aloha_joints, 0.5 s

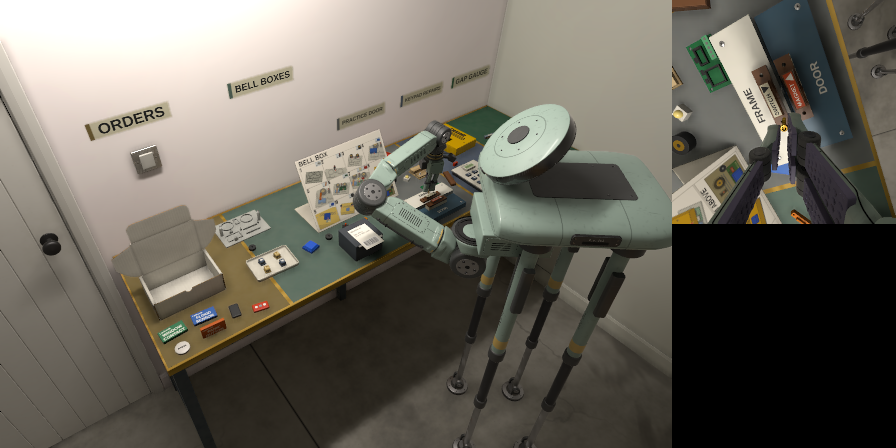R joints 11 111 67 116 66 97 31, 327 -395 116, 3 -10 -99, -26 96 -11, 7. Torso joints 581. Base. Camera 525 1126 1221, 8 -75 -65, -100 -9 -2
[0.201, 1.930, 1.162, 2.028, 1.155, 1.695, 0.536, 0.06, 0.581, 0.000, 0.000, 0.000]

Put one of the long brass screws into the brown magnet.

[0.205, 1.916, 1.187, 2.031, 1.087, 1.737, 0.544, 0.00, 0.581, 0.000, 0.000, 0.000]
